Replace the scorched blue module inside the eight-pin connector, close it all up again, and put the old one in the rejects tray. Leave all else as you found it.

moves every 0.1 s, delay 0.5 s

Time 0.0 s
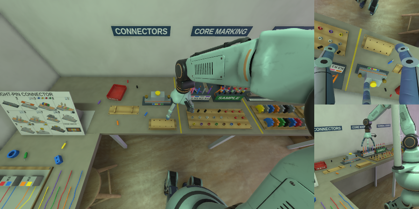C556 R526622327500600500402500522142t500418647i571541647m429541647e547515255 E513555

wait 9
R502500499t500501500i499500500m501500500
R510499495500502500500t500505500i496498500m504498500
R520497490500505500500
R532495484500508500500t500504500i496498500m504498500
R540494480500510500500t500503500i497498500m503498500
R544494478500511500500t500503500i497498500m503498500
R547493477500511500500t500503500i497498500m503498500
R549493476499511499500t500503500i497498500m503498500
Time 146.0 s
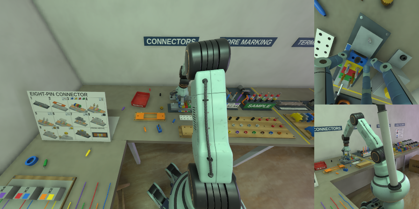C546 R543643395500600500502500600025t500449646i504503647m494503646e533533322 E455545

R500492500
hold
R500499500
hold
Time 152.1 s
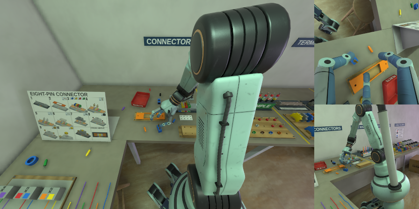C546 R500631342443580482436470571065t500459646i535520647m465520646e527517294 E455545

hold
R501506500
R501512501
R500514501
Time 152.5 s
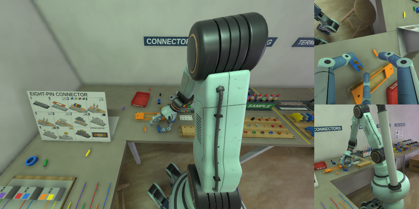C546 R500639339441579481436469570065t500459646i535520647m465520646e528520300 E455545

R500512500
R500510499
R500508500
R500505500
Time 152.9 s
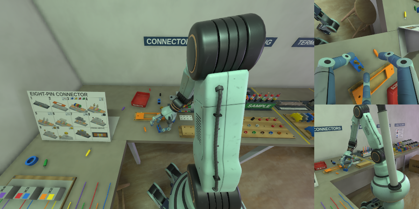C546 R500640339441579481436469570065t500459646i535520647m465520646e528520301 E455545

R500502500
hold
Rt500505500i495497500m505497500
Rt500511500i490494500m510494500
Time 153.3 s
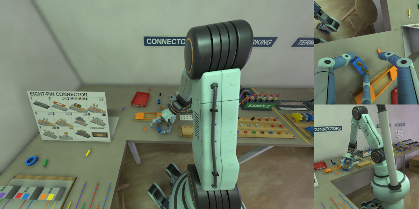C546 R500646340441579481436469570065t500459646i535520647m465520646e528523307 E455545

Rt500511500i490494500m510494500
Rt500502500i497498500m503498500
Rt500504499i494497498m506496498
Rt500508497i491495496m511493496
Rt500510497i490494496m511492496
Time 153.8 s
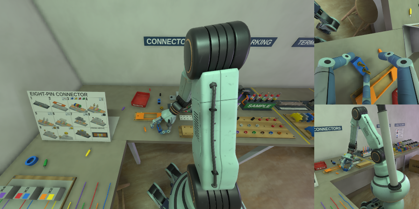C546 R500646340441579481436469570061t500462646i533519647m467519646e528523307 E455545

Rt500511497i491495497m511491496
Rt500511497m510489496
Rm509488496
Ri499499500m509487496
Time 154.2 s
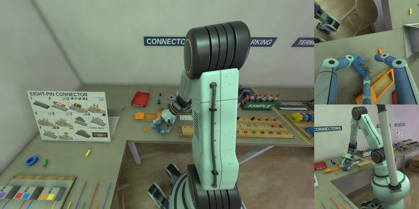C546 R500646340442579481436469570048t500467647i526515646m472517647e528523307 E455545

R500498500t500511496i498499499m511486494
R500490500t500514496i496497498m513484493
R500481500i495497498m514483493
R501470500t500514495m513483493
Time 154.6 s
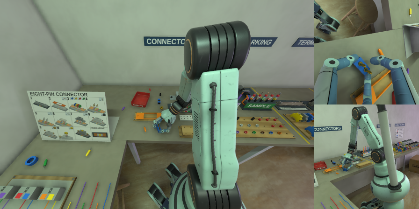C546 R500646340441579481436469570037t500470646i515509642m475518646e528523307 E455545

R503463503i498499499
R510466513499502499500i501500500m511483493
R519475524498505499500t500512496i502501501m510483494
R527486535498507499500
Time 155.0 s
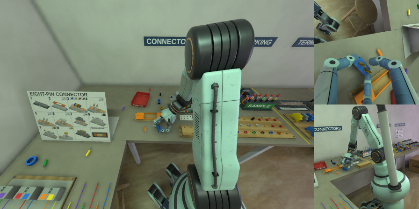C546 R500643339442579481436469570034t500470646i512507641m476518646e528522305 E455545

R531496540497508498500
R533500542497508498500
R533500542497508498500
R533500541497508497500
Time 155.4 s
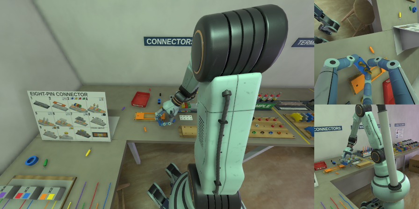C546 R504628345442579482438471573032t500470646i510506640m476518646e529517296 E455545

R533501542498509497500m510482494
R533501542498509498500
R533501541498508499500
R528503534498507499500
